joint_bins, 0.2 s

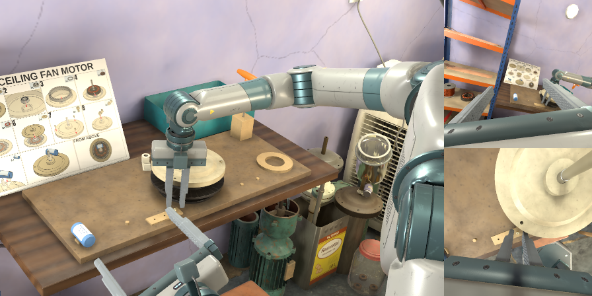R joints 61 43 -74 94 -111 87 111, 615 -276 54, 0 0 -100, -89 -46 0, 22. L joints -6 20 16 144 -114 58 4, 502 202 307, 77 -63 -8, -55 -72 43, 128. Torso joints 760. Base. Camera 190 914 920, 23 -85 -48, -95 -31 10

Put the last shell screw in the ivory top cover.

126 127 127 126 126 126 127 44 128 128 128 128 128 128 128 255 128 128 128 128
